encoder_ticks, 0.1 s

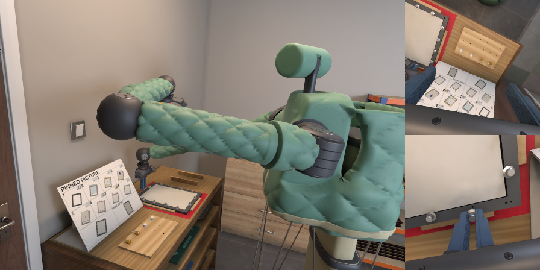R joints 54 48 -67 82 67 -82 42, 846 -401 72, 0 0 -100, 20 98 0, 10. L joints 99 21 -85 110 -79 95 -90, 634 -97 511, 0 0 -100, 0 100 0, 110. Torso joints 857. Base. Camera 317 983 794, 13 -96 -25, -99 -15 6
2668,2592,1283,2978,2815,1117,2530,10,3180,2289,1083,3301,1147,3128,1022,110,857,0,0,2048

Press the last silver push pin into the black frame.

2668,2590,1270,2970,2816,1131,2530,0,3181,2289,1083,3300,1148,3128,1022,110,856,0,0,2048
